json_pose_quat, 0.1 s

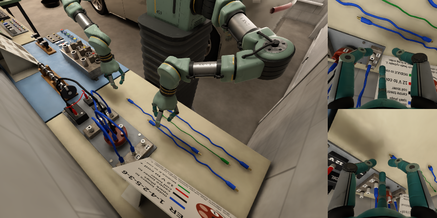R 434 -65 932, 1 14 -99, -28 95 13, 32, tips 0 -24 146, 21 12 146, -21 12 147. L 460 294 975, 21 0 -98, -76 63 -16, 52, tips 0 34 147, 29 -17 147, -30 -17 147. Base. Camera 733 536 1535, -46 -39 -80, -66 75 2
{"right": {"position": [0.434, -0.065, 0.932], "rotation": [0.013, -0.141, 0.987, 0.070], "gripper": 0.032, "thumb": [0.000, -0.024, 0.146], "index": [0.021, 0.012, 0.146], "middle": [-0.021, 0.012, 0.147]}, "left": {"position": [0.460, 0.294, 0.975], "rotation": [0.096, -0.427, 0.898, -0.044], "gripper": 0.052, "thumb": [0.000, 0.034, 0.147], "index": [0.029, -0.017, 0.147], "middle": [-0.030, -0.017, 0.147]}, "base": [0.000, 0.000, 0.000]}

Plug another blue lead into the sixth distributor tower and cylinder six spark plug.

{"right": {"position": [0.431, -0.049, 0.925], "rotation": [0.009, -0.176, 0.983, 0.051]}, "left": {"position": [0.447, 0.335, 0.963], "rotation": [0.073, -0.337, 0.939, -0.004], "index": [0.030, -0.017, 0.147]}}
